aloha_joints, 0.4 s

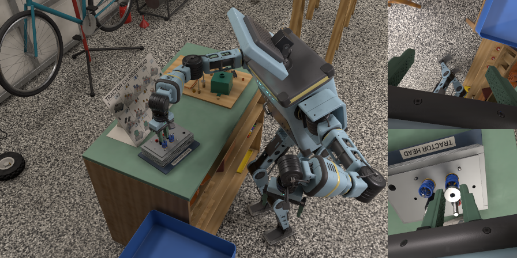R joints 115 12 -85 59 87 -94 -71, 621 -85 145, 0 0 -100, 88 47 0, 24. L joints 96 87 -46 107 97 -114 65, 374 512 257, 0 0 -100, 70 -72 0, 110. Torso joints 426. Base. Camera 897 1117 1399, -24 -67 -70, -93 37 -4
[1.669, 1.512, -0.802, 1.860, 1.685, -1.997, 1.137, 1.00, 2.000, 0.202, -1.484, 1.024, 1.527, -1.641, -1.240, 0.22, 0.426, 0.000, 0.000, 0.000]

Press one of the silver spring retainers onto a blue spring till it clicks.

[1.669, 1.512, -0.802, 1.860, 1.684, -1.997, 1.138, 1.00, 1.984, 0.206, -1.487, 1.034, 1.517, -1.628, -1.235, 0.13, 0.426, 0.000, 0.000, 0.000]
